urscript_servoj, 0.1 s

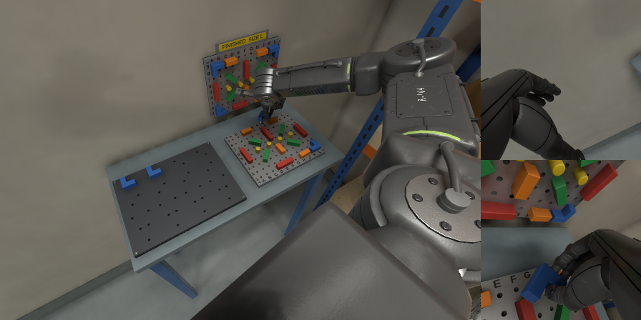R joints 87 70 -111 95 47 -68 102, 511 -481 960, 0 1 -100, 50 -87 -1, 10, tips 13 28 104, 20 51 105, 5 51 105, -8 34 48, -18 34 43. L joints 143 61 -128 129 81 -67 67, 460 220 1209, 0 0 -100, -100 0 0, 81, tips 13 10 103, 18 -89 104, 3 -90 105, -11 -90 102, -24 -88 86. Torso joints 818. Base. Head -38 53. Camera 111 -47 1480, 47 -37 -80, -62 -78 0
servoj([1.5133, 1.2284, -1.9459, 1.6511, 0.8142, -1.1845, 1.7766]) # right
rq_move(223) # right
set_thumb([0.013, 0.028, 0.104]) # right
set_index([0.020, 0.051, 0.105]) # right
set_middle([0.005, 0.051, 0.105]) # right
set_ring([-0.008, 0.034, 0.048]) # right
set_little([-0.018, 0.034, 0.043]) # right
servoj([2.5023, 1.0613, -2.2343, 2.2512, 1.4139, -1.1651, 1.1757]) # left
rq_move(0) # left
set_thumb([0.013, 0.010, 0.103]) # left
set_index([0.018, -0.089, 0.104]) # left
set_middle([0.003, -0.090, 0.105]) # left
set_ring([-0.011, -0.090, 0.102]) # left
set_little([-0.024, -0.088, 0.086]) # left
set_torso([0.818])
set_base([0.000, 0.000, 0.0000])
set_head([-0.6719, 0.9238])

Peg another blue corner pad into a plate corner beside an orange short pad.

servoj([1.4987, 1.1934, -1.9338, 1.5017, 0.9089, -1.2937, 1.9259]) # right
rq_move(255) # right
set_thumb([0.015, 0.045, 0.098]) # right
set_index([0.019, 0.042, 0.102]) # right
set_middle([0.005, 0.042, 0.101]) # right
set_ring([-0.008, 0.035, 0.047]) # right
servoj([2.5038, 1.0608, -2.2332, 2.2497, 1.4170, -1.1663, 1.1737]) # left
